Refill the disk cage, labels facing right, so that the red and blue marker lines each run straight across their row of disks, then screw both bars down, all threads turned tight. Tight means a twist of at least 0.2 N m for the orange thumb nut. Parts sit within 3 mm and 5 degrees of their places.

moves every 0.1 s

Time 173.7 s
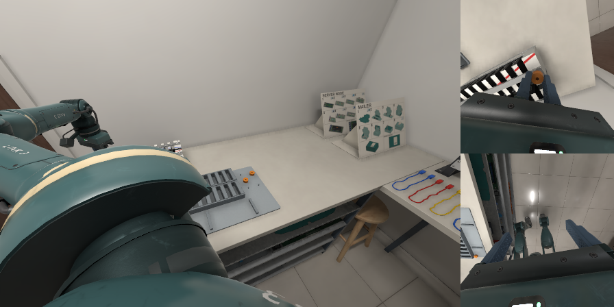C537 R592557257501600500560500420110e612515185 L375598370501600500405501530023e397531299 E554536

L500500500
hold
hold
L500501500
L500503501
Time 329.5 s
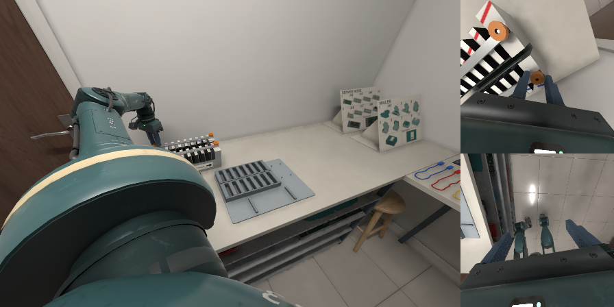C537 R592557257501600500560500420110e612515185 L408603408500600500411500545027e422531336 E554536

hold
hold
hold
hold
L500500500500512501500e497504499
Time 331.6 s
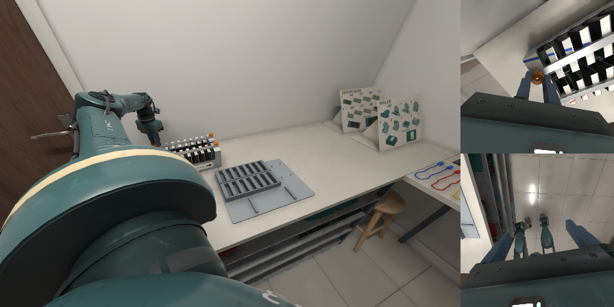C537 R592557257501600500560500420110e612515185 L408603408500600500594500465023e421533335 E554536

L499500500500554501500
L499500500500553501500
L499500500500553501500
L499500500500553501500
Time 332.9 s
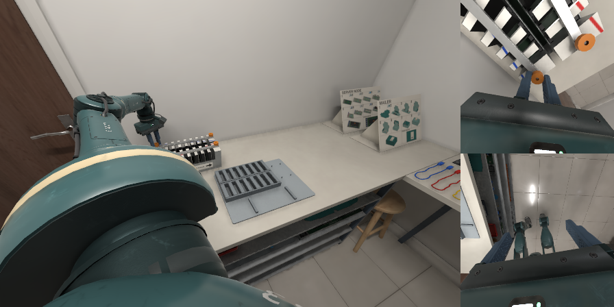C537 R592557257501600500560500420110e612515185 L408603408500600500447500415023e421535335 E554536

L500500499500521500500
L500500499500537500500
L500500499500528500500
hold
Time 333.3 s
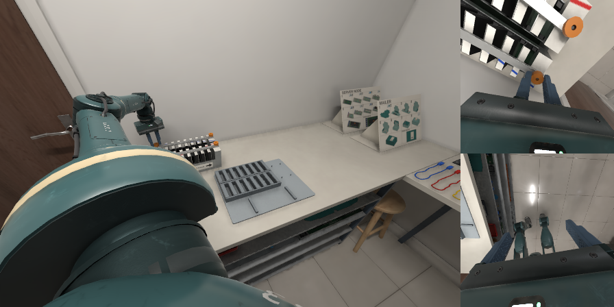C537 R592557257501600500560500420110e612515185 L408603408500600500423500436024e421534335 E554536

hold
hold
L499500499500500500510
L499500499500500500508
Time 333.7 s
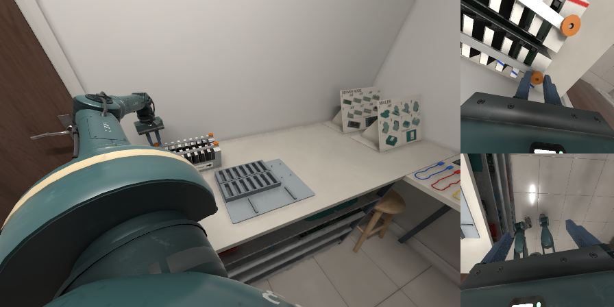C537 R592557257501600500560500420110e612515185 L408603408500600500421500439025e420534335 E554536

hold
hold
L501495501500500500529
L501487500
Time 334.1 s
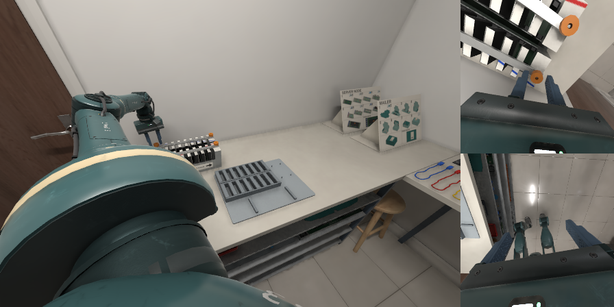C537 R592557257501600500560500420110e612515185 L408601408500600500421500439040e420534335 E554536

L501475498
L501461496
L504453490
L508454480
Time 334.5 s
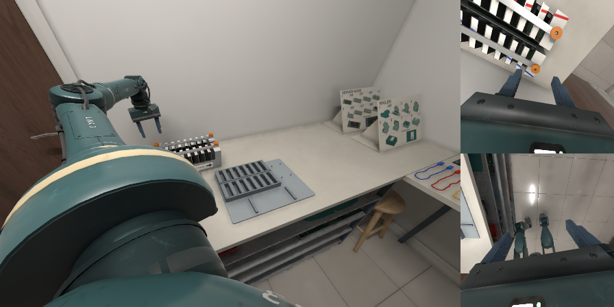C537 R592557257501600500560500420110e612515185 L409584405500600500421500439061e417528331 E554536

L509464476e481480475
L508478480e486488481
L505489488e493492489
hold
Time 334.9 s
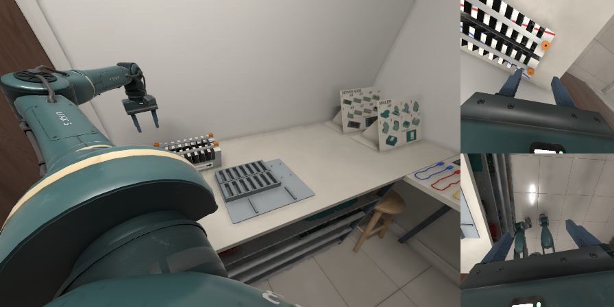C537 R592557257501600500560500420110e612514185 L412575398500600500421500439061e411521322 E554536

L501499499
hold
hold
hold
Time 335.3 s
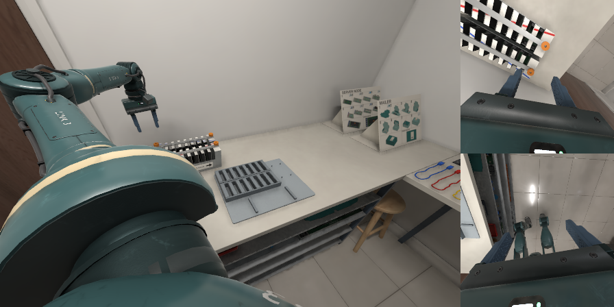C537 R592557257501600500560500420110e612514185 L412575398500600500421500439061e411520322 E554536

hold
hold
hold
hold
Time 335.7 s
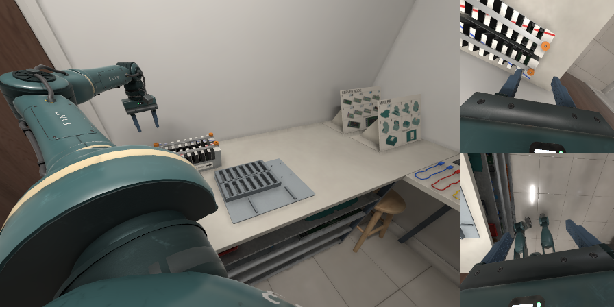C537 R592557257501600500560500420110e612514185 L412575398500600500421500439061e411521322 E554536

done
